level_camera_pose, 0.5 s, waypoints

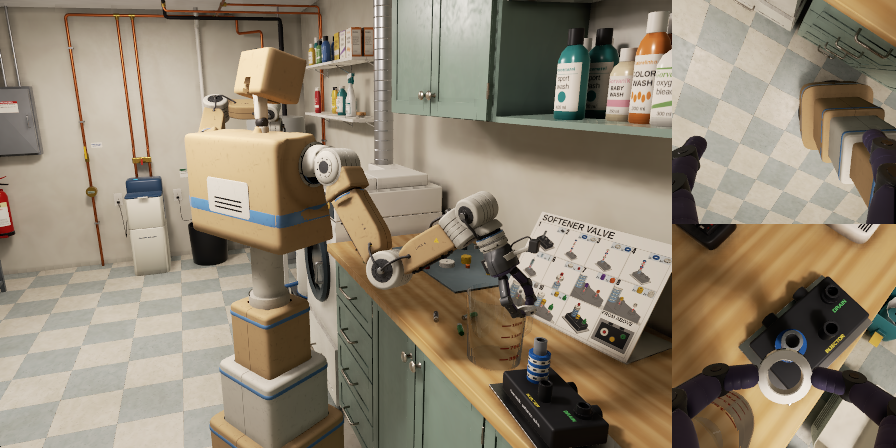R 382 453 950, 40 86 -31, -61 0 -80, 37, tips 0 -26 130, 0 27 130. L -245 366 1966, 0 100 0, 73 0 -68, 126, tips 0 75 146, 0 -74 147. Base. Camera 642, -1 26 97, 100 2 0
R595613488540586469439500420037t500500500i500500500 L439592741500600500573500432126t500500500i500500500 B500500500

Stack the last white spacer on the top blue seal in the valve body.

R601622481520597483436500424021t500505499i500491497 L439591741
